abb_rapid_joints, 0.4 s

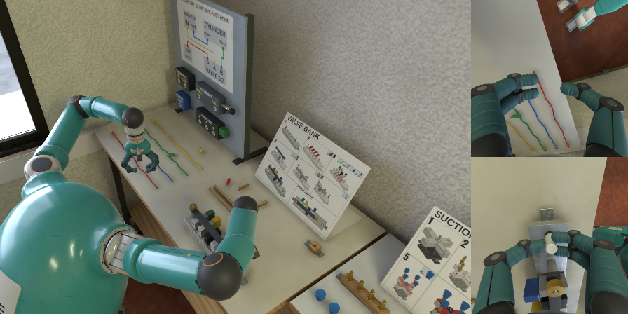R joints 63 123 -41 129 -65 76 47, 329 -389 50, -9 1 -100, -96 26 9, 6, tips 0 -12 129, 12 10 130, -12 11 130. L joints 117 65 -60 125 -70 100 -127, 378 121 125, 0 1 -100, -80 60 1, 30, tips 0 24 130, 12 -23 131, -12 -23 130. Torso joints 380. Base. Camera -255 -853 1048, 61 50 -61, 64 -77 1
T_ROB_R: MoveAbsJ [63.0,122.9,-40.8,129.4,-65.1,75.6,47.2], vmax, fine, tool0;
T_ROB_R: g_MoveTo 6.1;
T_ROB_R: Set_thumb [0.0,-12.5,128.5];
T_ROB_R: Set_index [11.5,10.5,130.3];
T_ROB_R: Set_middle [-11.5,11.0,130.3];
T_ROB_L: MoveAbsJ [116.8,64.8,-59.5,125.2,-69.8,99.8,-126.7], vmax, fine, tool0;
T_ROB_L: g_MoveTo 30.2;
T_ROB_L: Set_thumb [0.0,24.2,129.6];
T_ROB_L: Set_index [11.5,-23.1,130.6];
T_ROB_L: Set_middle [-11.5,-23.0,130.5];
Set_torso [380.1];
Set_base [0.0,0.0,0.0];

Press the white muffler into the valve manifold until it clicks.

T_ROB_R: MoveAbsJ [62.2,122.2,-41.2,129.3,-66.0,74.9,47.3], vmax, fine, tool0;
T_ROB_R: g_MoveTo 0.0;
T_ROB_R: Set_thumb [0.0,-0.4,121.1];
T_ROB_R: Set_index [11.5,-0.9,124.1];
T_ROB_R: Set_middle [-11.5,-0.7,123.9];
T_ROB_L: MoveAbsJ [116.9,64.6,-59.6,124.8,-69.8,99.9,-126.8], vmax, fine, tool0;
T_ROB_L: g_MoveTo 30.6;
T_ROB_L: Set_thumb [0.0,24.9,129.1];
T_ROB_L: Set_index [11.5,-23.6,130.5];
T_ROB_L: Set_middle [-11.5,-22.9,130.5];
Set_base [0.1,-0.2,0.0];
